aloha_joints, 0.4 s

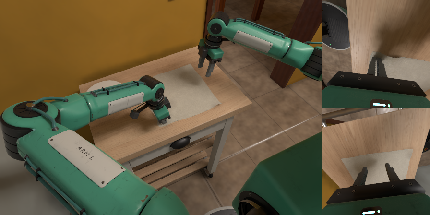R joints 62 24 -57 78 67 -96 -46, 686 -130 968, 0 17 -99, -100 0 0, 55. L joints 91 33 -117 99 90 -55 -25, 569 124 895, 0 -16 -99, 100 1 0, 6. Torso joints 711. Camera 92 293 1620, 58 -20 -79, -40 -91 -6
[1.582, 0.584, -2.036, 1.736, 1.569, -0.962, -0.433, 0.05, 1.074, 0.424, -0.992, 1.364, 1.168, -1.670, -0.803, 0.50, 0.711]

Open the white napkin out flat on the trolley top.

[1.583, 0.609, -2.046, 1.797, 1.532, -0.957, -0.386, 0.07, 1.073, 0.425, -0.992, 1.367, 1.167, -1.670, -0.801, 0.50, 0.711]
